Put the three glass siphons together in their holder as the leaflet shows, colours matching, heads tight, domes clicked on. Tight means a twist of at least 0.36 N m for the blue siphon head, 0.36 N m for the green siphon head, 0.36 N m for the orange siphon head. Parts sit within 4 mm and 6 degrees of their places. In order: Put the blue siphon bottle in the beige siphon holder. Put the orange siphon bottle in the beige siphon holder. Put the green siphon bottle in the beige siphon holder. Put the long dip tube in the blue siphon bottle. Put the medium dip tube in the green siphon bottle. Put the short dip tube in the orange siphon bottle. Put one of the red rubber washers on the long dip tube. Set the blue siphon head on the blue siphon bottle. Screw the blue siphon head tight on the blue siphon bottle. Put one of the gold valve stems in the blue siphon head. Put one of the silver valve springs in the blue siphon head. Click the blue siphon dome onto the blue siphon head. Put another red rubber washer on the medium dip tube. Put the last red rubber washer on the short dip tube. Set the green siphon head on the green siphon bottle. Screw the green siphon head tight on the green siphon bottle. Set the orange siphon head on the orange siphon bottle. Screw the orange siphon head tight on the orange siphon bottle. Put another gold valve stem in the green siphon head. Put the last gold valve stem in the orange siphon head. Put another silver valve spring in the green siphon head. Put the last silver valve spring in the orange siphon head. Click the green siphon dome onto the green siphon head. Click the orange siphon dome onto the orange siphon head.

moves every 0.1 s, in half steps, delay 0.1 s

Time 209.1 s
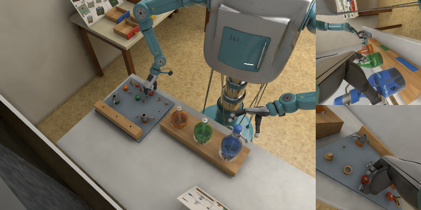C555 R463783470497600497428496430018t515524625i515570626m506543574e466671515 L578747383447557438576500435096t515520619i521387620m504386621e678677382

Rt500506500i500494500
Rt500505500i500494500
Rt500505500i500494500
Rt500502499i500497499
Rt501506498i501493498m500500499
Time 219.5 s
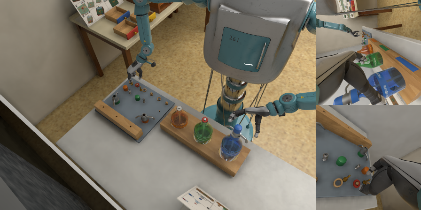C555 R440770489496600499407496464024t515520625i515574626m506543574e466657527 L578747383447557438576500435096t515520619i521387620m504386621e678677382

hold
R501518498
R501536498
R501548498
R501548498
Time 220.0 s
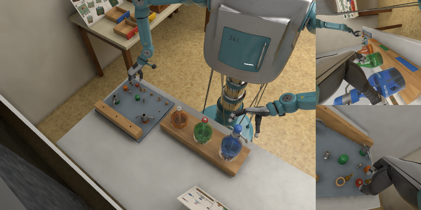C555 R440778488496600499407496463024t515520625i515574626m506543574e466662523 L578747383447557438576500435096t515520619i521387620m504386621e678677382

R501540498
R500526500
R500512500
hold
hold
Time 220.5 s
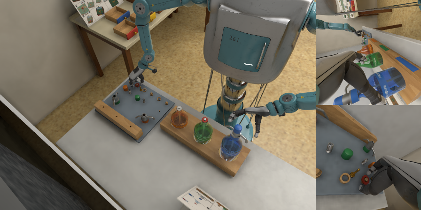C555 R440783488496600499407496463024t515520625i515574626m506543574e466667520 L578747383447557438576500435096t515520619i521387620m504386621e678677382

Rt500503500i500496500
Rt500506500i500494500
Ri500494500
Rt500505500i500494500
Rt500504500i500494500
Rt500504500i500494500
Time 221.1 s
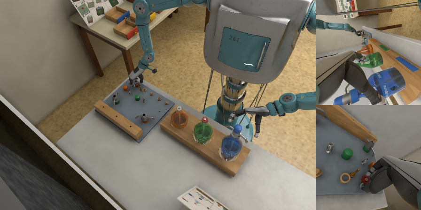C555 R440783488496600499407496463013t515527625i515566626m506543574e466667520 L578747383447557438576500435096t515520619i521387620m504386621e678677382

Rt500502500
Rt500504499i500495498
Rt500508498i501491497m500500498
Rt501511497i502489497m500500497
Rm500500497
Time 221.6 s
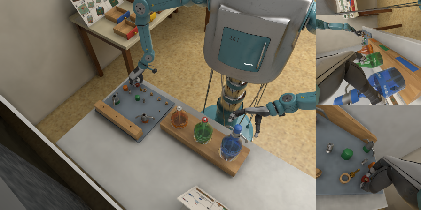C555 R440783488496600499407496464011t515527624i515564625m507543572e466667520 L578747383447557438576500435096t515520619i521387620m504386621e678677382

Rt501512497i502489497m500500497
Rm500500497
Rm500500497
hold
Rt501511498m500500497
R500490500
R500472500
